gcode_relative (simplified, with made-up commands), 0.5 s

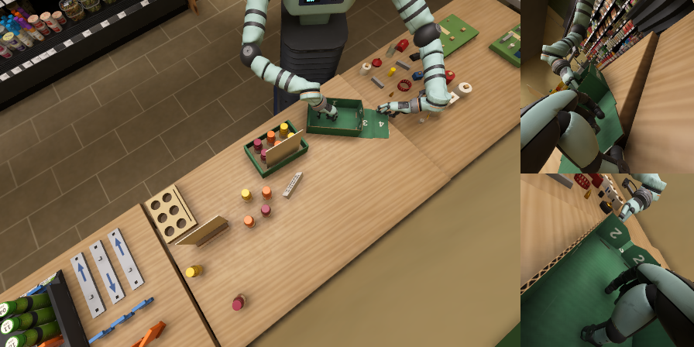R 526 31 14, 0 0 -100, 24 97 0, 36, tips 13 6 104, 13 71 105, 5 37 62. L 506 289 1, -4 -31 -95, 11 94 -31, 28, tips 13 -11 90, 13 -68 91, 5 -36 63. Base. Camera 1104 -210 956, -32 -6 -95, 0 100 -6

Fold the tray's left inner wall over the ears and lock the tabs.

T1 G91 G1 X0.0 Y0.0 Z0.0 A0.0 B0.0 C0.0 S34.3
T1 M100 (thumb) -0.7 1.2 -0.2
T1 M100 (index) -0.5 1.2 0.4
T2 G91 G1 X-2.0 Y-15.9 Z-5.4 A-0.5 B-0.1 C0.0 S28.5
